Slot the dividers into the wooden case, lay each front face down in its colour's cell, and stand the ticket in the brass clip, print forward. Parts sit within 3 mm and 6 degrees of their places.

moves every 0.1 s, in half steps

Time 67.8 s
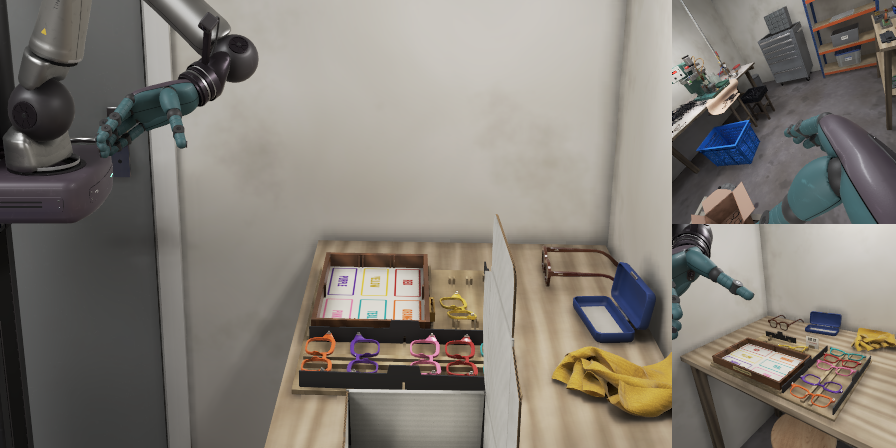C518 R431590631495551414400498504096t515488623i521606624m504606625r487607622l472604602e399514709

R498500500
E496510
E485535
E470567
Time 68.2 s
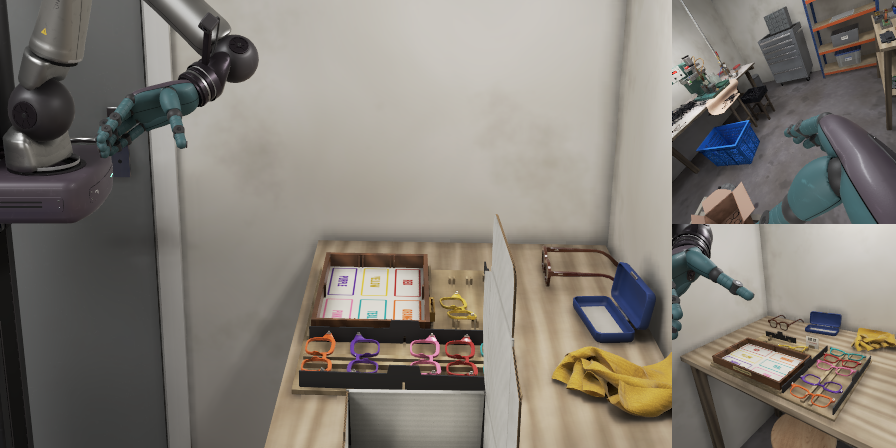C518 R431590631495551414400498504096t515488623i521606624m504606625r487607622l472604602e399514709

E459594
E454604
E459592
E472563
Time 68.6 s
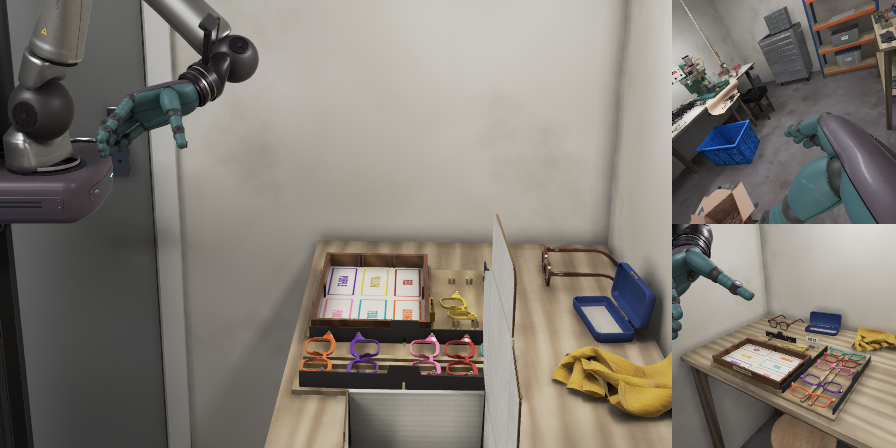C518 R431590631495551414400498504096t515488623i521606624m504606625r487607622l472604602e399514709

hold
hold
hold
hold
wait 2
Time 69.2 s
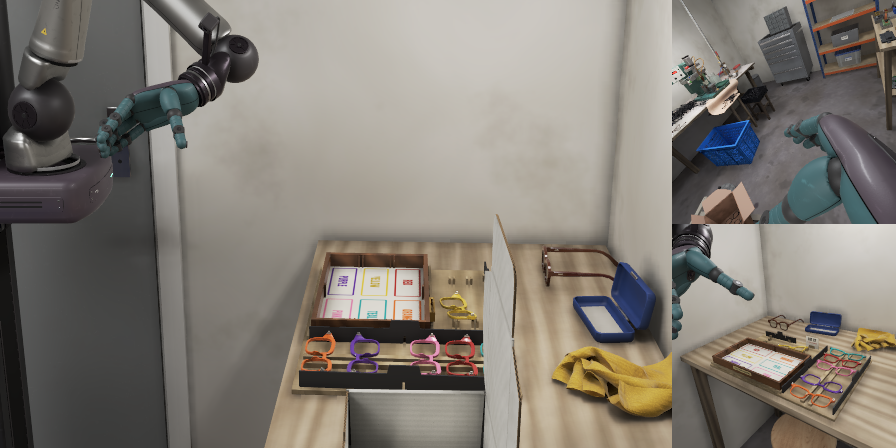C518 R431590631495551414400498504096t515488623i521606624m504606625r487607622l472604602e399514709

hold
B504496500
B513488500
B523478500
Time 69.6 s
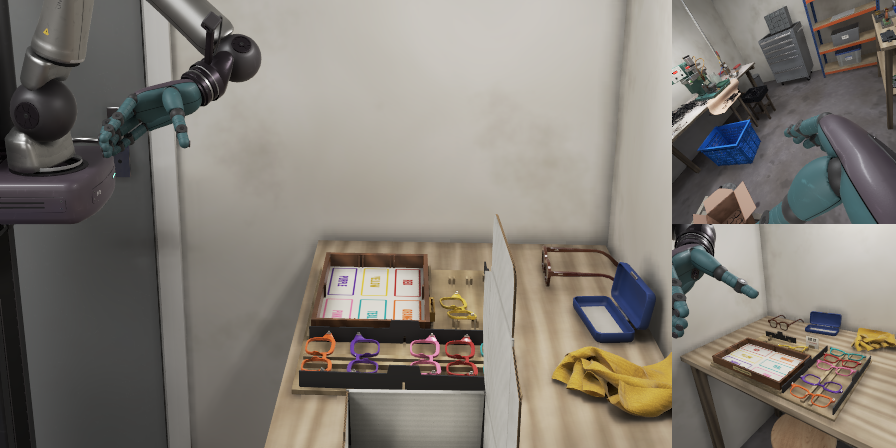C518 R433590629496551414400498504096t515488623i521606624m504606625r487607622l472604602e401514707

B532469500
B539462500
B543458500
B543458500
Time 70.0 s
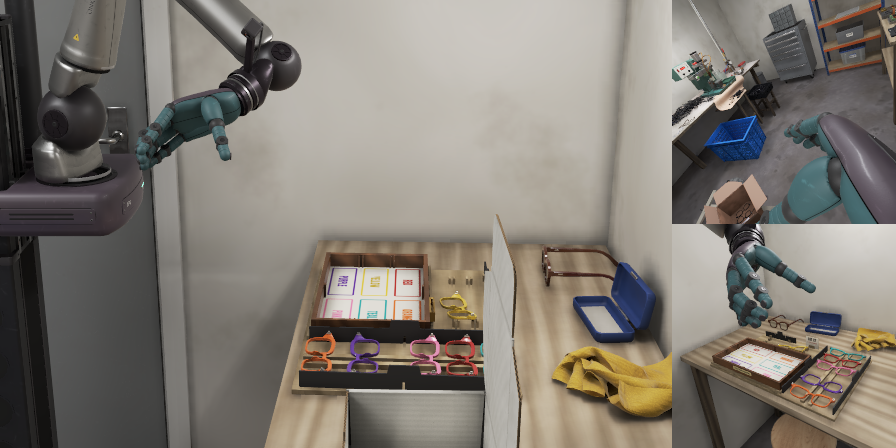C518 R451590611495551414400498504096t515488623i521606624m504606625r487607622l472604602e417514691

B540461500
B535466500
B528473500
B519482500
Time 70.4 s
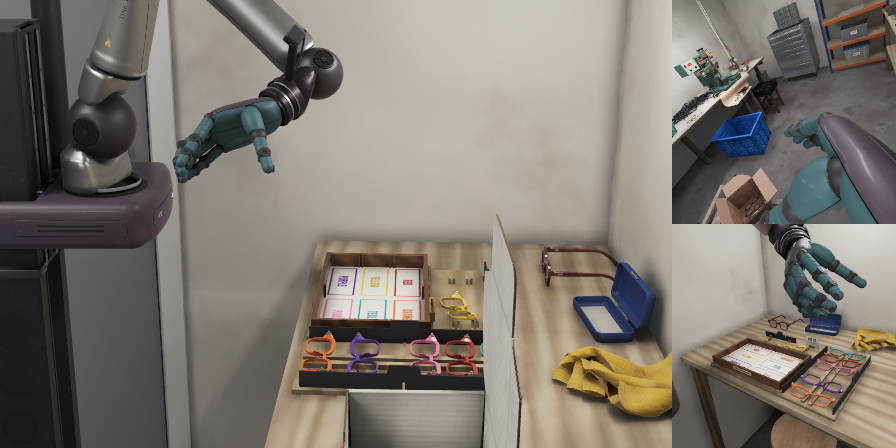C518 R465591597495551414400498504096t515488623i521606624m504606625r487607622l472604602e433514676

R495496504 B509492500
hold
hold
hold
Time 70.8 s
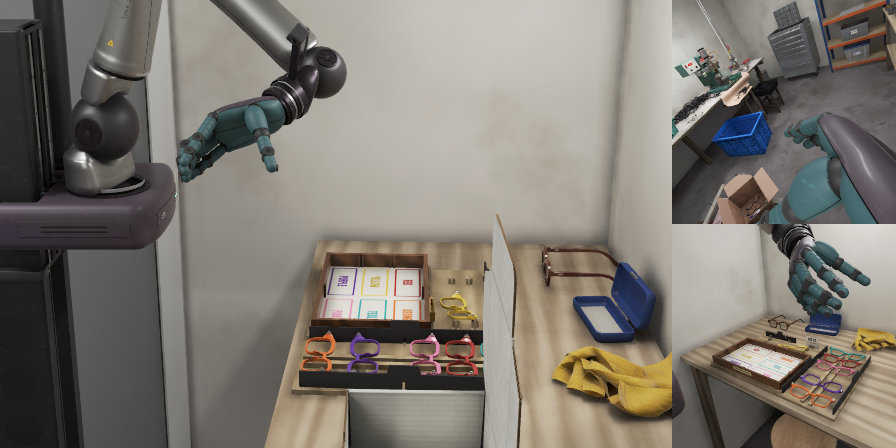C518 R466590597495551414400498504096t515488623i521606624m504606625r487607622l472604602e434514674

hold
hold
hold
hold
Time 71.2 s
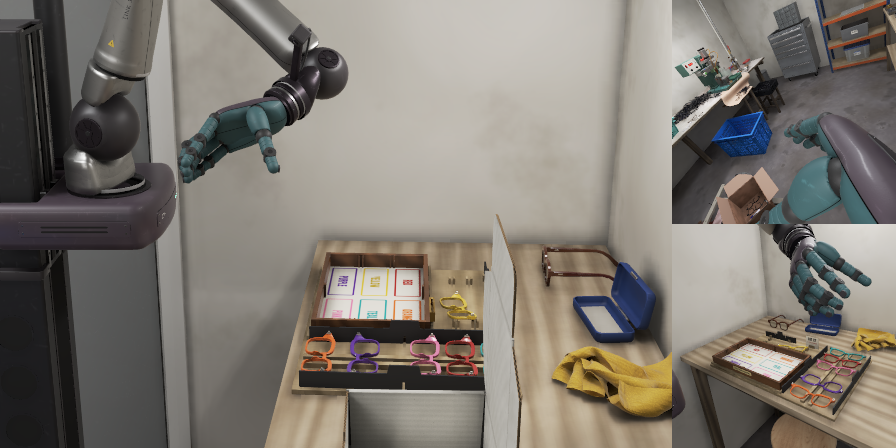C518 R466590596495551414400498504096t515488623i521606624m504606625r487607622l472604602e435514674

hold
hold
Ri501500500m501500500r500484501l500495502
Ri502500500r500456492l502471507
Rm502500500r502437465l506442492
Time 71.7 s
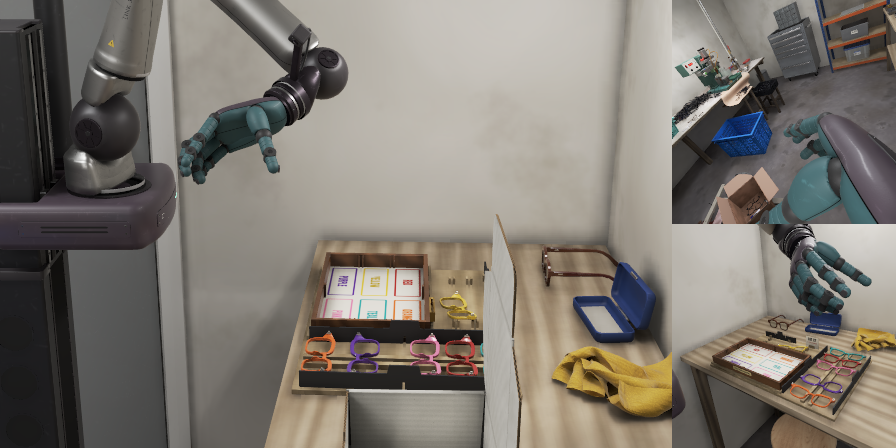C518 R466590596495551414400498504096t515488623i522605624m505606625r487577620l473587608e435514674

Ri502500500r503451448l507440464
Rr503476456l505465455
Rr501496478l501492466
Rl500501488
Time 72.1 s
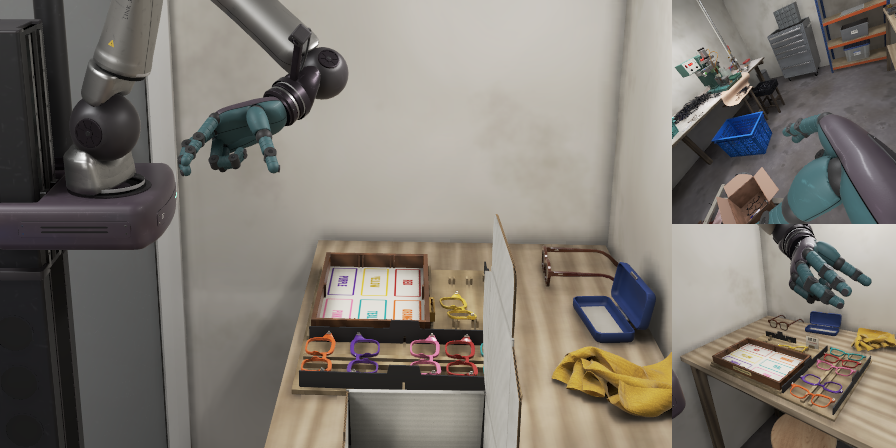C518 R466590596495551414400498504096t515488623i524605624m506606625r490540570l478539564e435514674

R498500501t500503501i500496501m500496500r500501496l501500494
R511506513500496500500t500512501i500485501m500488500
R526516529500492500500m500488500l500500497
R545530551503482501500t500513500i500489500m500488500
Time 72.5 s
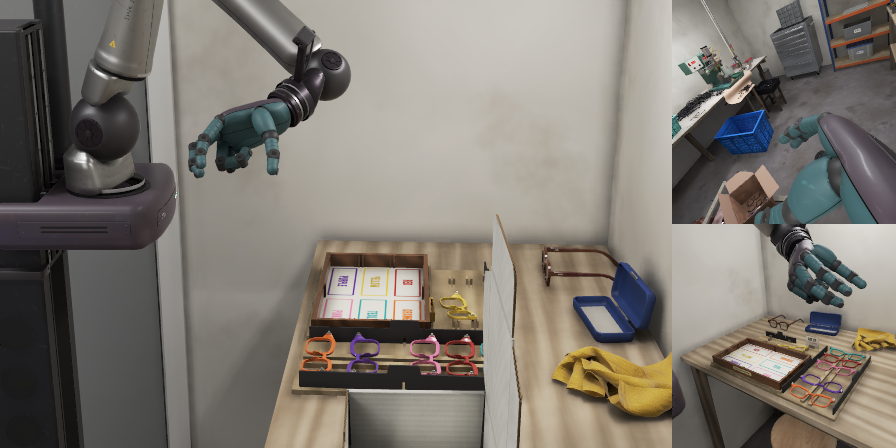C518 R469592599498551414400498501079t515499624i524591626m506595625r490540567l479539560e436515674

R562542569505472503500t500511500i500490500m500488500
R572548580505460503500t500513500i500488500m500488500
R575550583508450504500t500514500i500489500m500488500
R575550583508442504500t500512500i500489500m500488500
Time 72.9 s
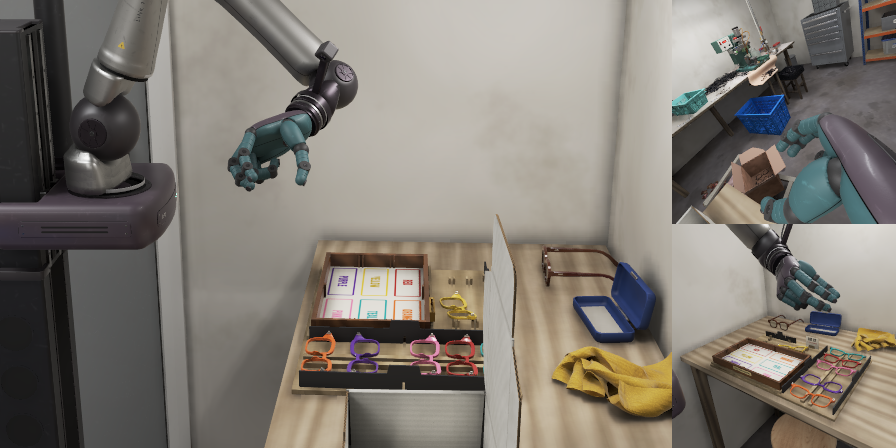C518 R482600612517554417403496478051t515514624i524579626m506581625r490540567l479539560e439516677

R572550582508438506500t500510500i500488500m500488500
R569548579508434506500t500509500i500487500m500488500
R569546577510432505500t500509500i500488500m500488500
R567544573510428505500t500510500i500494500m500495500
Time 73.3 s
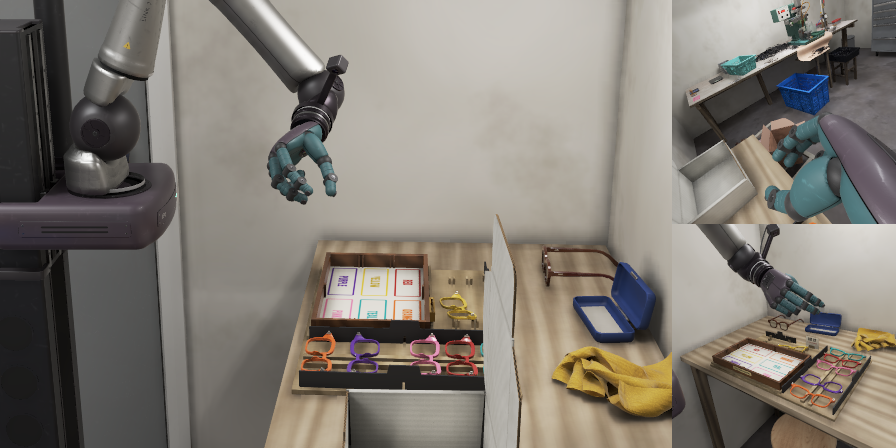C518 R496608626544559432418495442025t515525624i524564626m506566626r490540567l479539560e439515680

R567544571510426505500t500508500i500496500m500495500
R565542567509426508500t500504500m500497500
R565542565507426508500t500500499i500498499m500498499
R564542564506424511500t500506499i499496499m500496499r500500498l500500499
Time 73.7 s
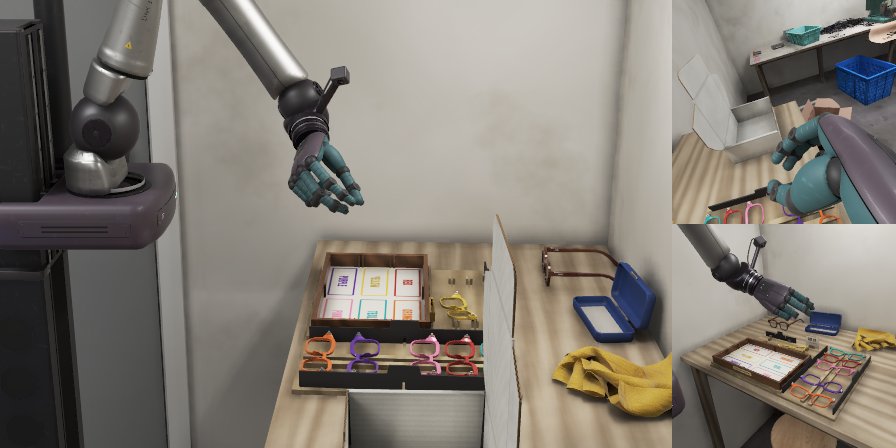C518 R509616639565564459451495413017t515530624i524561625m506563625r490540566l479539560e437515681

R564542564504422511500t500502500i500501500m500499500r500500499l501500500
R566540563502422512500i500501500
R566540563499422511500r500500501
R567540560499424511500t500499500
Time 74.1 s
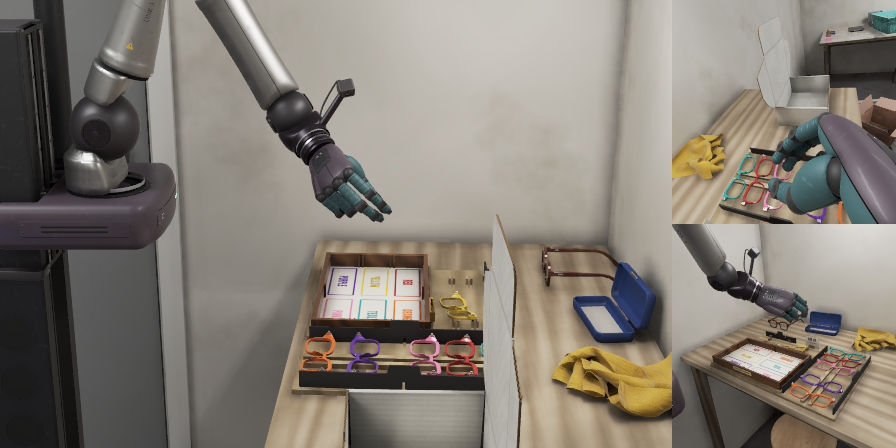C518 R521623651572569492495493400014t515532624i524561625m506562625r490540566l479539560e439516680

R567544560500424513500
R569544560500424513500
R570544562499424511500
R573544563497424509500
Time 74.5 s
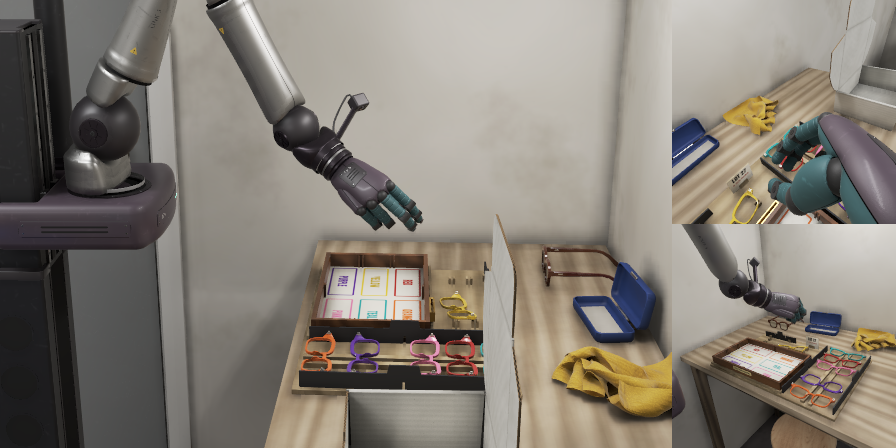C518 R533631664564574522539494408015t515532624i524561625m506562625r490540566l479539560e445519676

R573546565494424508500
R576546566492426507500
R578548566491428505500
R581550569493430504500
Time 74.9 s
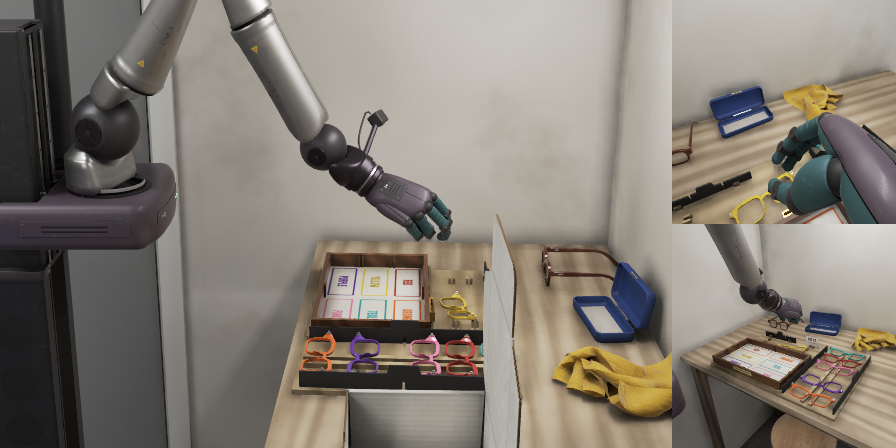C518 R545640676545578543574493433015t515532624i524561625m506562625r490540566l479539560e455526666

R583554570493432504500
R586556571492436502500
R586560573494440502500
R581560569494448502500
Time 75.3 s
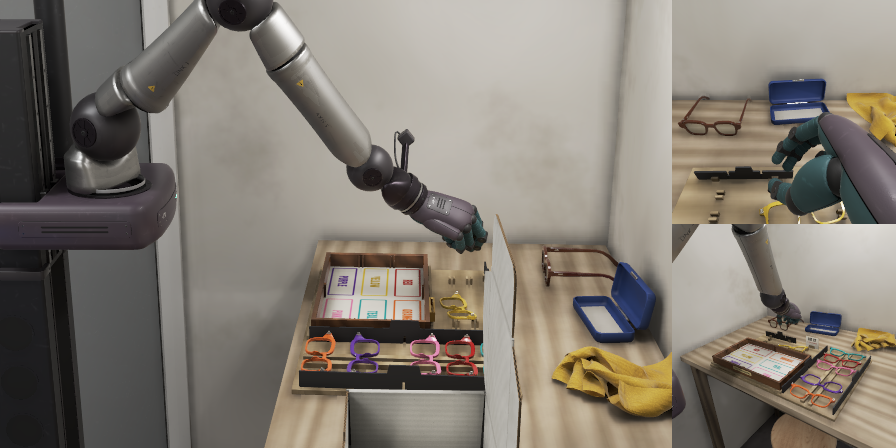C518 R558651690524581553594494466015t515532624i524561625m506562625r490540566l479539560e466541652

R574560562496458501500
R563558551496468499500
R551554541497478499500
R534548529497486499500
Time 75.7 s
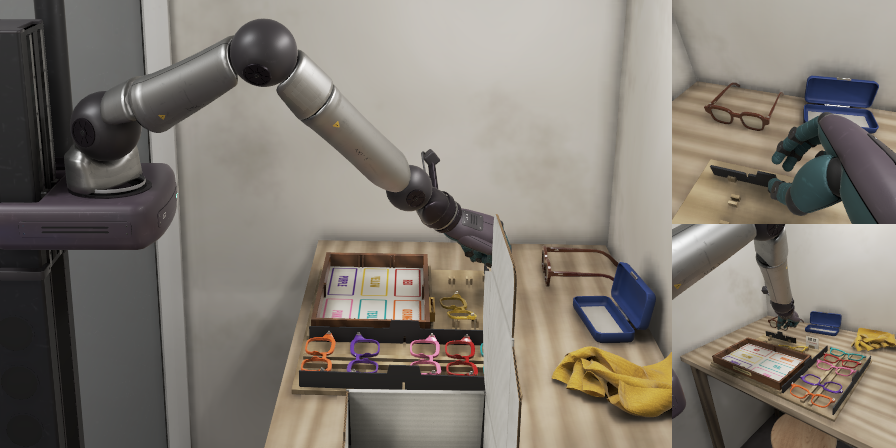C518 R568661699514583554599494484015t515532624i524561625m506562625r490540566l479539560e475560643

R521538519500492500500
R509526510
hold
hold
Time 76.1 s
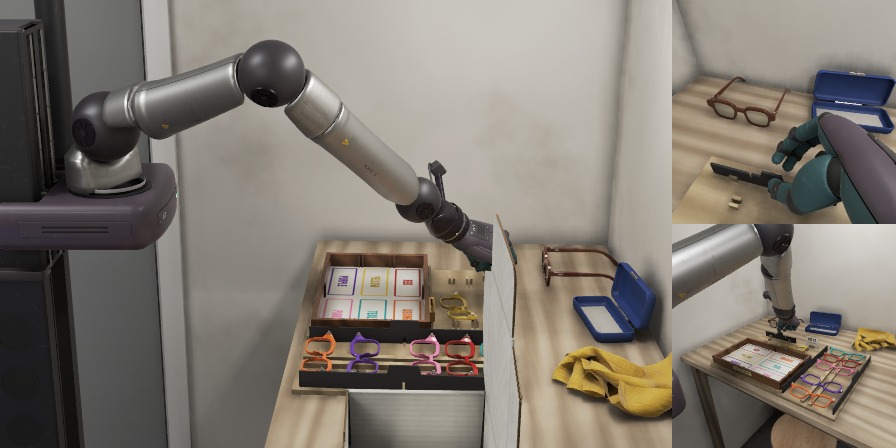C518 R570665700512583555599494487015t515532624i524561625m506562625r490540566l479539560e478568642

hold
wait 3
R496496501
hold
hold
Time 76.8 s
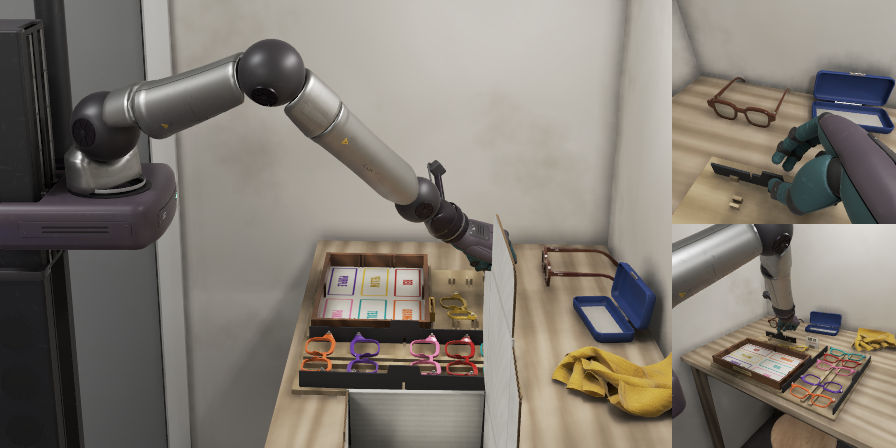C518 R570665701512583555599494487015t515532624i524561625m506562625r490540566l479539560e478567642

hold
R499514503
R502530506500502500500
R500538506
R499532504t500505500i500496500m500495500
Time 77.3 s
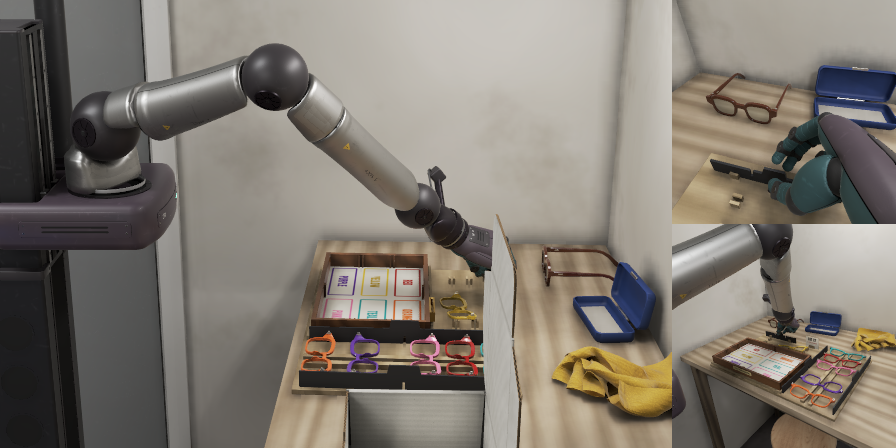C518 R570669701512583555599495486015t515532624i524561625m506562625r490540566l479539560e479570644

R499520503
R498510501i500496500m500495500
Rt500504500i500496500m500495500
Rt500504500i500496500m500495500
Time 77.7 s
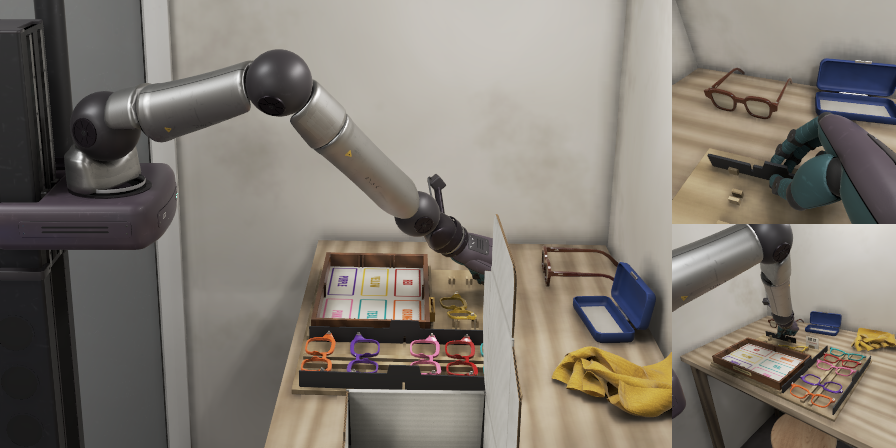C518 R570672702513583555599494486005t515537624i524557625m506556625r490540566l479539560e480571644

Rt500504500i500496500m500495500
Rt500504500i500495500m500500499
Rt500503499i500499500m500497499
Rt501511496i499496498m500494496r500500498l500500498
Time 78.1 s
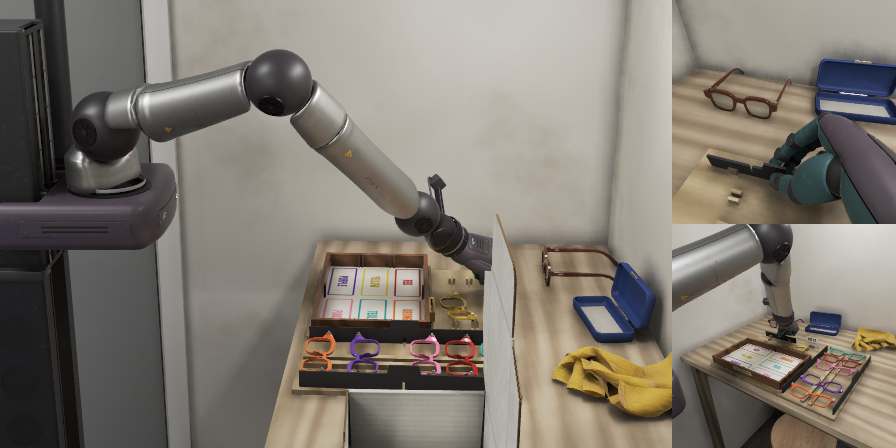C518 R570672702513583555599494486000t515539625i524553626m506555626r490540566l479539560e480571644

Rt502517492i498493496m499490495r500500497l500500497
R498496501t502519492i498492496m499489494
R498480501i498491497m499489495r500500497l501500497
R497458499i498491497r500500497
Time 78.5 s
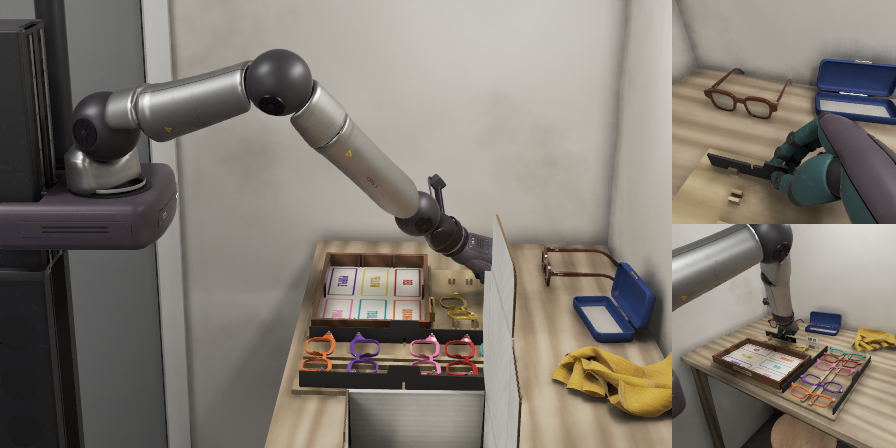C518 R570671702513583555599494486000t515541624i524553625m506554625r491540563l479539557e480571644

R491430497500504500500l501500498
R480414498500512500500r499500497l500500498
R455420497500526500500
R433438494500542500500r500500497l500500498
